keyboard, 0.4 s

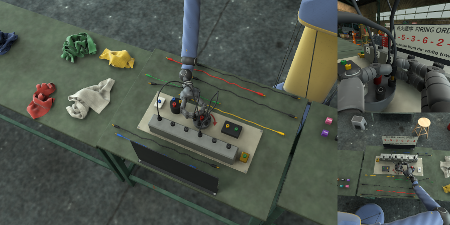R -14 1659 850, 17 8 -98, -98 -6 -17, 7, tips 0 -15 158, 15 14 160, -15 14 160. Base. Camera 2623, -8 88 47, 100 9 0

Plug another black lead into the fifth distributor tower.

> a1 f4 x7
